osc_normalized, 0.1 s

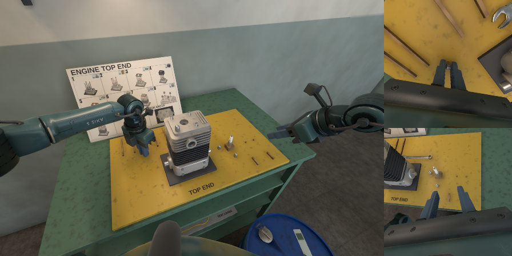R 451 -315 169, 58 33 -74, 50 -87 0, 40. L 545 121 29, 0 0 -100, -64 -77 0, 12. Base. Head -7 41. Camera 113 -10 513, 75 -9 -66, -12 -99 0

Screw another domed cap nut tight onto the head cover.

[0.000, 0.000, 0.000, 0.000, 0.000, 0.000, 0.28, 0.007, 0.015, 0.060, 0.001, 0.001, 0.077, 0.88, 0.000, 0.000, 0.000, 0.000, 0.000]
